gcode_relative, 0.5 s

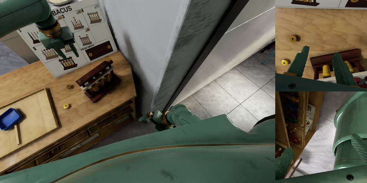R 238 -107 676, 9 56 -82, -63 -61 -48, 110. L 602 190 915, -1 -1 -100, 10 -100 1, 46. Camera 139 -16 1323, 44 -11 -89, -25 -97 0

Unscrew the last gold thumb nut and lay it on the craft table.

T2 G91 G1 X-32.6 Y-94.0 Z24.6 A0.1 B-0.4 C-49.6 S45.8
